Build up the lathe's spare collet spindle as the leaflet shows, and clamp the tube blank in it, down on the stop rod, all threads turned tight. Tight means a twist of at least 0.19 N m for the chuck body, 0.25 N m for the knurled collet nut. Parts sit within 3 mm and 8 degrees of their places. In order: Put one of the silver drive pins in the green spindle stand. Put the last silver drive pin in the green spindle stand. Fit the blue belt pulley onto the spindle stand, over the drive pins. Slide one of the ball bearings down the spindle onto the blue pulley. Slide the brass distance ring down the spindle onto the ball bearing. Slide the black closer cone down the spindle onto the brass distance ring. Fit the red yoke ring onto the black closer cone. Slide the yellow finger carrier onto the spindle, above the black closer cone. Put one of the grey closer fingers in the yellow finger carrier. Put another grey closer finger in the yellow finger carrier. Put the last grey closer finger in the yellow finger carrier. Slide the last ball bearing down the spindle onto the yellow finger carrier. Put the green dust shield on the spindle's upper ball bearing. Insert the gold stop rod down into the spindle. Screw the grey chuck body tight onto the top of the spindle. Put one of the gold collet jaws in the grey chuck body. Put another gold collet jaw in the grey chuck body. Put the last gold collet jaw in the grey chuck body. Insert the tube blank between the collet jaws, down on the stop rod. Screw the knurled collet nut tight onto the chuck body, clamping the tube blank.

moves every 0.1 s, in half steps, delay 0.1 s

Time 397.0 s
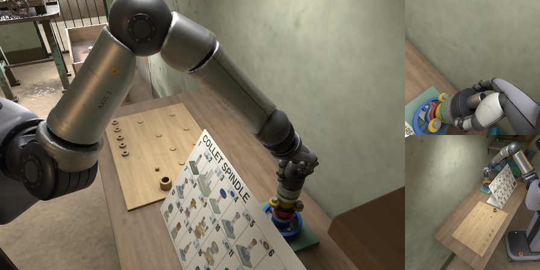C539 R551628370499600500597501524053t513506605i520572605m506571605r492534551e473534360

R497498503499606498500t498512499i499492500m499491499r500500498
R495498504499606498500
R495498504499616498500
R495498504500628500500t499514499i500495500m500493499r500501498
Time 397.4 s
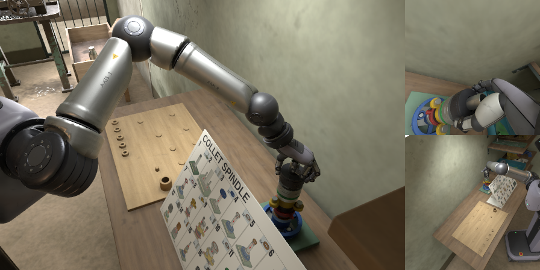C539 R551628370499600500593501464053t513505605i520570605m505570605r492534549e462557395

R495500502497636499500
R495500502497640499500e561592490
R496498500497642499500t502512500i499494500m500491499r500501499
R496498500498642501500
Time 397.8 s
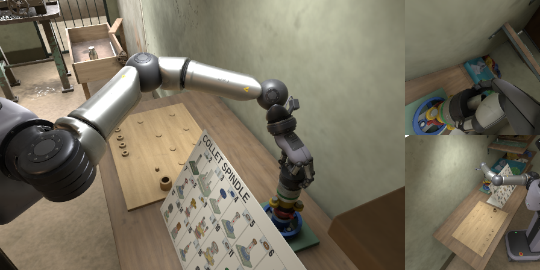C539 R551628370499600501546501411052t510506604i521571605m506572605r492535547e465578402

R496500500500642500500
R496500500500638500500
R496498500500606500500
R496498500501564502500
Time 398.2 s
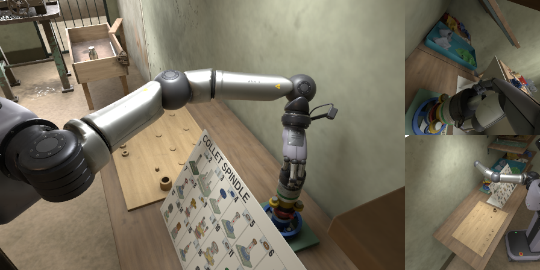C539 R551628370500600499470500405053t511507605i520572605m506572605r492536547e481583391

R496498502
hold
hold
hold
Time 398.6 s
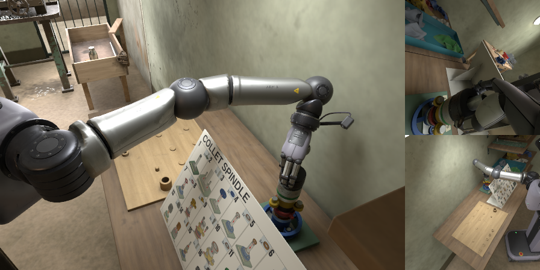C539 R551628370500600499445499417053t512506605i520571606m506571605r492536547e488583384

R496498502502496499500t501507500i499496500m499494499e498508505
R498498501502488499500t500501500i500499500m500499500
R498498501502472499500t500499500i500501500m500501500
R499498503502454499500t499498500i500503500m500503500
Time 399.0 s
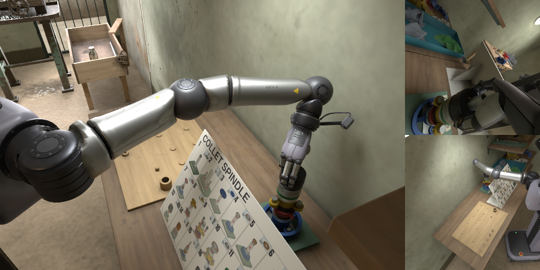C539 R551628370500600499446499416053t513505605i520571606m505572605r492536547e488584385

R499498503500422500500t499496500i500504500m500504500
R498498501500394500500t499496500i500504500m500504500
R496498502500374500500t500498500e396484577
R496496500498366501500t500499500
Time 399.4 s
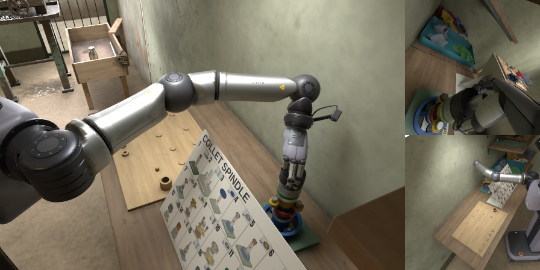C539 R551628370500600501479501402061t512502605i520576606m505576605r492536547e479583393

R495496498497364499500i500501500m500502500r500499503e406460549
R496494495497364497500
R496496495498366496500m500501500r500499504e443412506
R496496495498372496500r500499504
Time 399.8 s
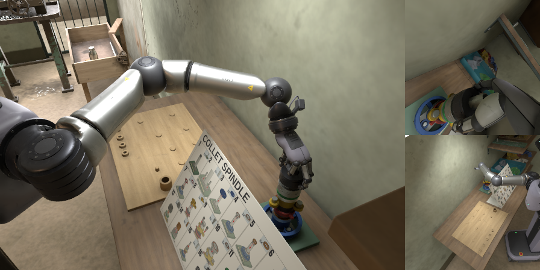C539 R551628371499600501552502415064t512501605i520577606m505578605r492535549e464577402

R496496495497380497500r500499504
R496496495497386497500t501500500r500499504
R496498495497392499500e555328338
R496498500499394498500e570348294
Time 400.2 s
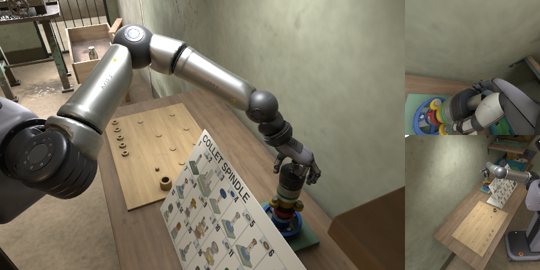C539 R551628370499600500595501468064t512501605i520578606m505578605r492534553e462555394

R496498502499394498500r500500501
R495496504499386498500
R498496505499376498500
R498496505501368497500
